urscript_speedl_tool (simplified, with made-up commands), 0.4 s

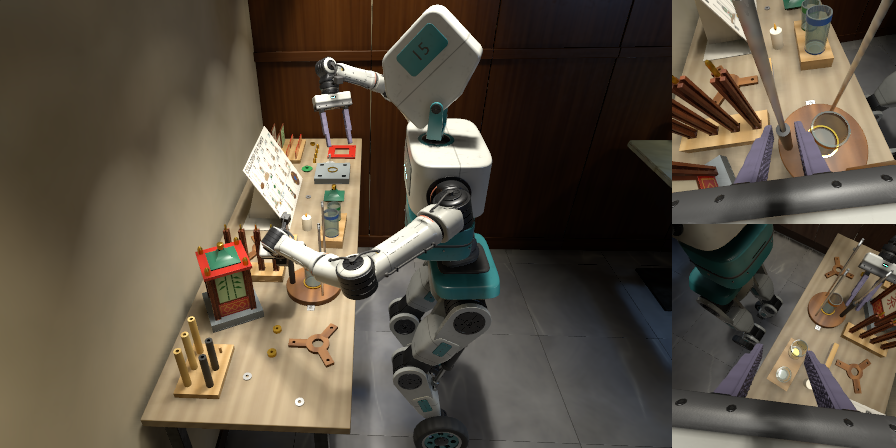R -9 691 1535, 15 87 -48, -95 0 -30, 66. L -175 945 1195, 4 77 64, 100 0 -7, 34. Base. Camera 1060, -2 56 83, 100 3 0

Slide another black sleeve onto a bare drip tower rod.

right: speedl(in_tool([0.000, 0.000, 0.000, 0.00, 0.00, 0.00]), a=5)
right: rq_move(124)
left: speedl(in_tool([-0.002, 0.000, -0.098, 0.00, 0.00, 0.00]), a=5)
left: rq_move(188)
set_base([0.000, 0.000, 0.000])
